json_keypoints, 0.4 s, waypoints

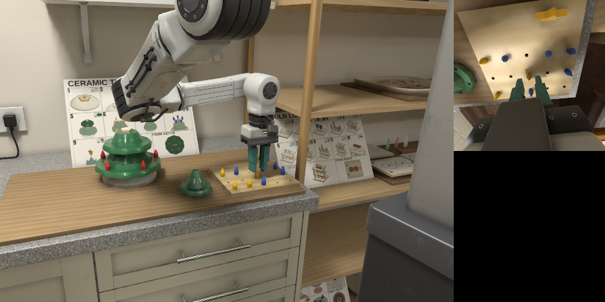R 604 -293 66, 0 0 -100, -10 -100 0, 25. Base. Camera -157 291 450, 80 -50 -34, -52 -85 2
{"arm": {"points": [603.8, -292.7, 186.0, 606.0, -270.2, 66.0, 601.6, -315.1, 66.0]}, "base": [0.0, 0.0, 0.000]}

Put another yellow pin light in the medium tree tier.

{"arm": {"points": [604.1, -292.1, 162.8, 606.4, -271.3, 42.8, 602.2, -313.2, 42.9]}, "base": [0.2, 0.1, 0.000]}
